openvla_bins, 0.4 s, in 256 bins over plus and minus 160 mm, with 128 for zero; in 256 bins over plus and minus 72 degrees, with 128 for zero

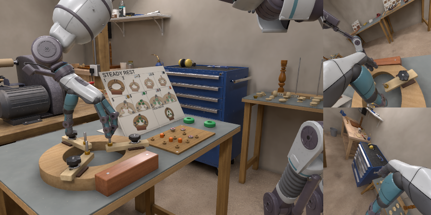R 532 -561 1422, 0 97 24, -5 -24 97, 119, tips 21 -14 152, 30 130 154, 6 130 155. L -218 67 753, -1 97 25, -99 -4 11, 105, tips 22 2 153, 34 -123 155, 9 -123 155. Base. Camera 373, 0 -97 -24

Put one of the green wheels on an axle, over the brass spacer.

128 128 128 128 128 128 255 128 128 128 128 128 128 128 128 128 153 119 157 128 128 128 165 128 122 128 128 139 128 128 139 128 128 128 128
